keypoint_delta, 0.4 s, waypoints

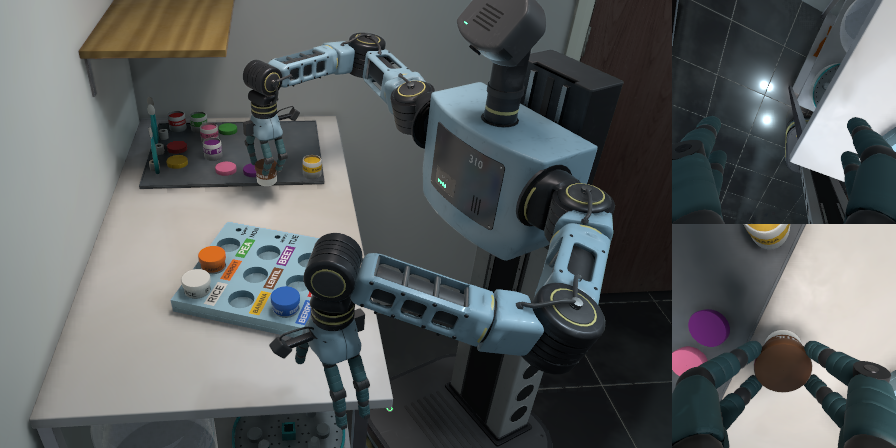R -151 763 1317, 0 100 1, 56 1 -83, 37, tips 19 -27 130, 19 26 130, -19 28 131, -19 -29 130. L 9 727 615, 0 100 0, -48 0 88, 112, tips 19 66 131, 19 -66 131, -19 -66 131, -19 66 131. Base. Camera 1676, 1 58 81, 100 -2 0

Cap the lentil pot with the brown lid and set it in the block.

R505499336510500485494499509t500512497i500481494m500479494r500522494 L500500500500500500500500500 B500500500
